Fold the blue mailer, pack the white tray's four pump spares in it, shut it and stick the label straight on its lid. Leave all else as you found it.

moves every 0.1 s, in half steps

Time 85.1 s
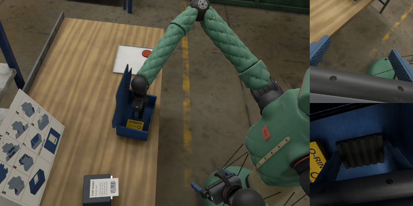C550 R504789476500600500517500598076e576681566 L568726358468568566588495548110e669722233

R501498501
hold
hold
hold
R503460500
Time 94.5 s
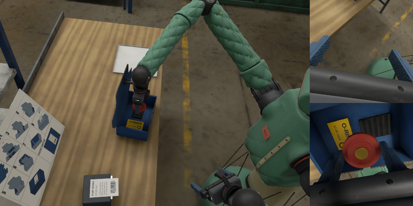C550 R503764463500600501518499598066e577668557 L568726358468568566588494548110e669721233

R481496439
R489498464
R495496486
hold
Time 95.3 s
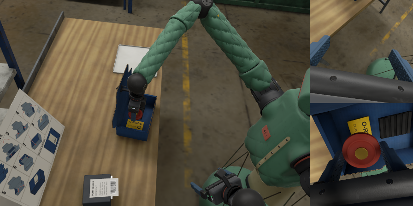C550 R500764453500600500518500598066e572666549 L568726358468567566588494548110e669721233

R501498504
R501498507
hold
R501498504
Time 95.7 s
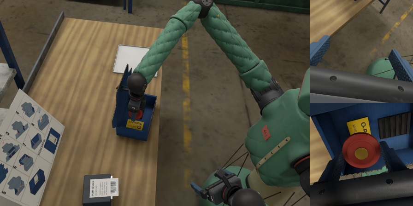C550 R500764454500600500518500598066e573666549 L568726358468568566588494548110e669721233

hold
hold
R501534501500498500500e476524492
R503570500
R503588500
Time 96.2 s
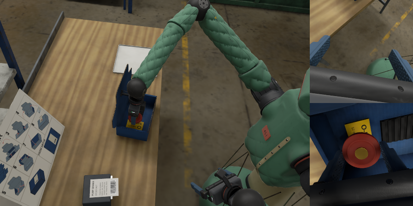C550 R500772454500600500517500599066e570670549 L568726358468567566588494548110e669721233

R501580499
R503556500
R503530503
R504510502
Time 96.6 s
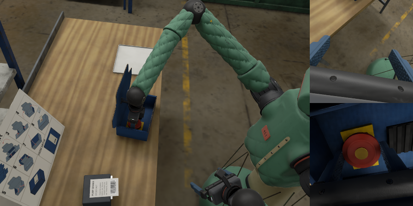C550 R500785453500600500517500599066e566673547 L568726358468568566588494548110e669721233

R503504503500500500514
hold
hold
hold
hold
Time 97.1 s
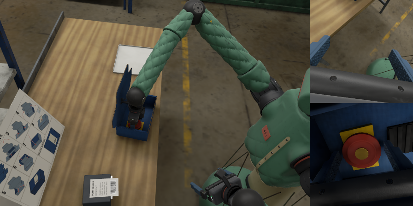C550 R500786453500600501517499599080e565674547 L568726358468567566588494548110e669721233

hold
R501460501
R505424509
R517422543
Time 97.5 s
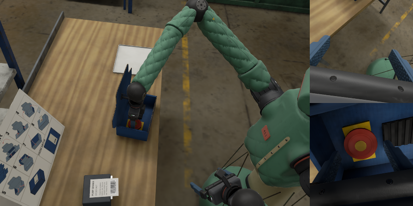C550 R500778454500600500517500599080e568671548 L568726358468567566588494548110e669721233

R528438582500498500500e550504573
R530448602
R531452606500498500524
R530462605
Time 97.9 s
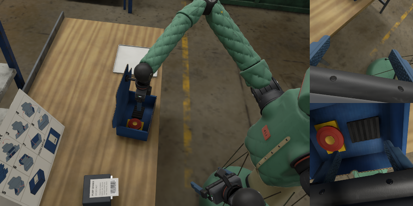C550 R506766473500600500516500599080e583672567 L568726358468568566588495548110e669721233

R528470606500498500500
R525482609501496499500
R524494613501494499500e554556575
R521504616
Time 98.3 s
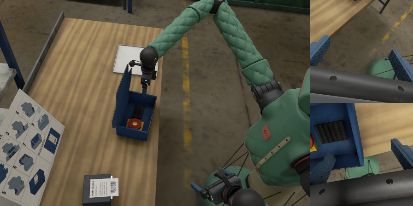C550 R512762499500600500512500599104e598681586 L568726358468567566588494548110e669721233

R521510619500496500500
R521510619500494500500
R521512616501494499500
R522512617e556594557
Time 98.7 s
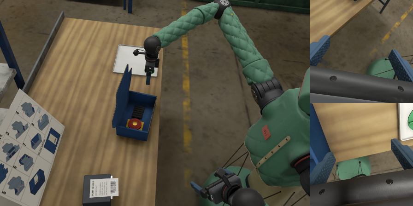C550 R516765524500600499508501600104e613698602 L568726358468568566588494548110e669721233

R521512616503498500500e555608553
R521514616
R522514612
R520512600501498499500
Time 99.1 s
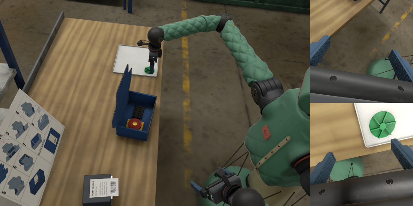C550 R520768545500600499508501600104e627728613 L568726358468568566588494548110e669722233

R515510583
R514506560
R511502536
R506498519
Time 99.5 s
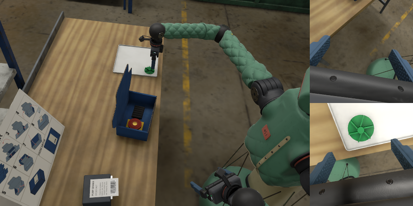C550 R522770558500600499507501600104e631749614 L568726358468568566588494548110e669722233

hold
hold
hold
hold
hold
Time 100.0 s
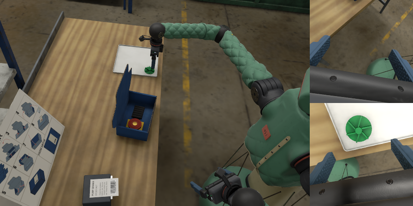C550 R523770560500600500507500600104e631749614 L568726358468568566588494548110e669722233

R504496496
hold
hold
hold
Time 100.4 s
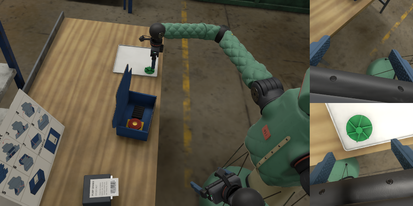C550 R523770559500600500507500600104e631749614 L568726358468568566588494548110e669722233

R483536499500494500469
R467574500501490501500
R477578502501492501500
R494560500
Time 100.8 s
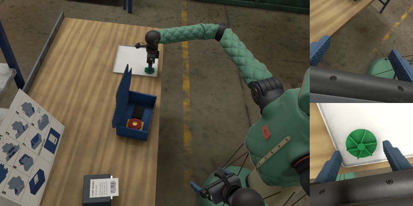C550 R518782559500600501502499600077e630745614 L568726358468568566588494548110e669722233

R501538499
R504520499
R504508499
R504502499
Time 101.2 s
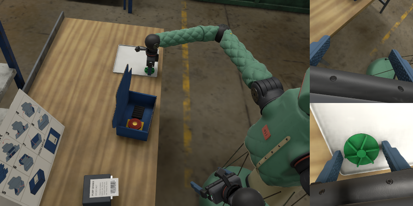C550 R518789559500600500502500600073e631748614 L568726358468568566588495548110e669722233

hold
R503496500500500500485
hold
hold
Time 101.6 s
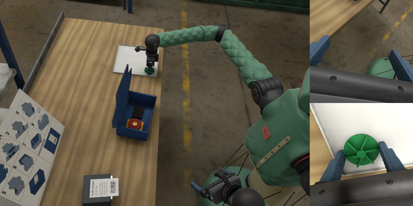C550 R518789559500600500502500600063e631748614 L568726358468568566588494548110e669722233

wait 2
R504484499
R504468499
R504442499
R504424499
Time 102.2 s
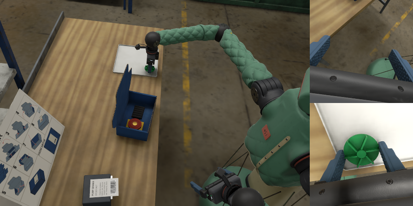C550 R518785559500600500502500600063e630746614 L568726358468568566588494548110e669722233

R504444499
hold
R503496500
hold
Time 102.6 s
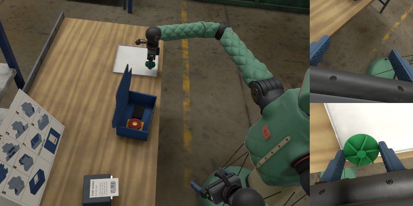C550 R518776559500600500502500600063e630743614 L568726358468568566588494548110e669722233

R503494495
R502490472500502500500
R499482442500504500500e475394490
R498474408500506500500
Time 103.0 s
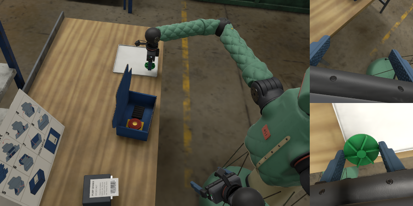C550 R517775554500600500503500600063e627733614 L568726358468568566588495548110e669722233

R498472387499508501500
R494468376499510501500
R494470376499508501500e431370441
R492468378499506501500e427386434
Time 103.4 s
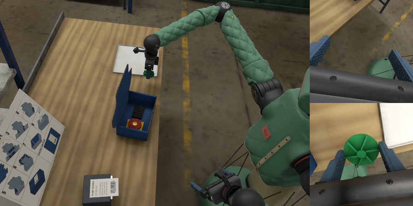C550 R516770532500600501509499600063e616703605 L568726358468568566588494548110e669722233

R491468376497504500500e425400428
R488468376
R484472375499502501500
R478478377499504501500
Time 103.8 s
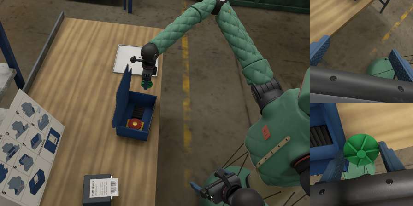C550 R513764506500600501512499599063e602683589 L568726358468568566588494548110e669721233

R474488381499504501500
R472496397499504501500
R472500412497504500500
R479502441497504500500
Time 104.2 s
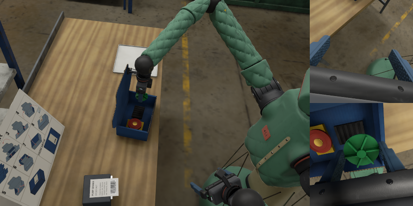C550 R506763481500600501515499599063e588671571 L568726358468568566588494548110e669721233

R488500463
R497496484e478504482
hold
hold
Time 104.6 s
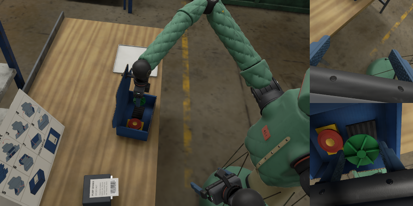C550 R504763475500600500516500599063e584671567 L568726358468568566588494548110e669721233

hold
hold
R501498501
hold
R501500504
